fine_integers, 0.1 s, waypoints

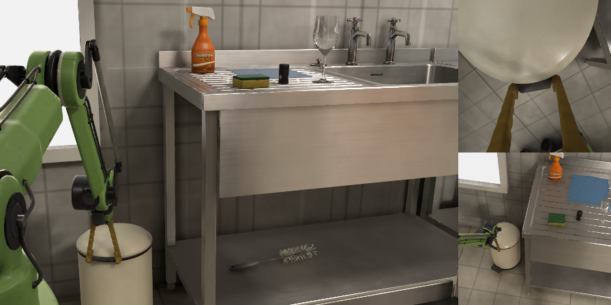R 288 837 354, 0 0 -100, 93 -36 0, 76. Camera 167 -728 1132, 31 91 -27, 95 -32 2
28785,83706,35409,-25873,-17753,-28,7553

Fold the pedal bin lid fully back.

28705,83720,35407,-25879,-17763,-36,6776
